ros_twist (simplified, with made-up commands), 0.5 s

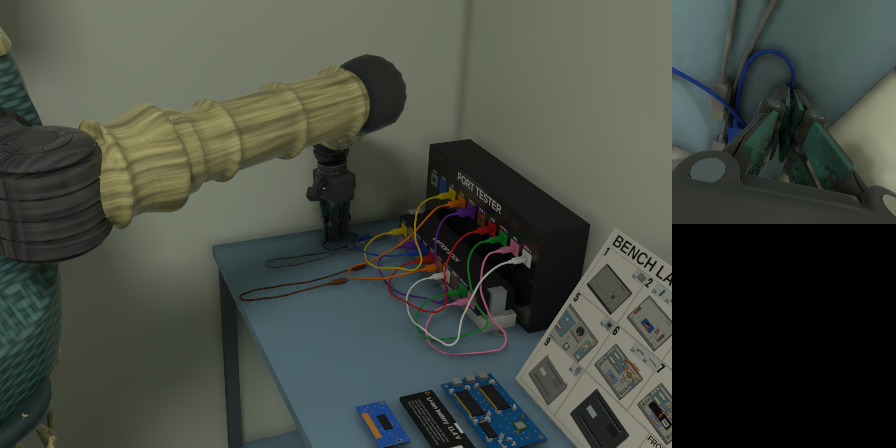R 927 -72 20, 8 -3 -100, 35 94 0, 2. Base. Camera -471 -927 862, 76 47 -45, 53 -85 2

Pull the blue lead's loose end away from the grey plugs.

twist: {linear: {x: -0.065, y: 0.027, z: 0.041}, angular: {x: 0.00, y: 0.03, z: -0.59}}
gripper: {position: 0.000}
cmd_vel: {linear: {x: 0.000, y: 0.000}, angular: {z: 0.000}}
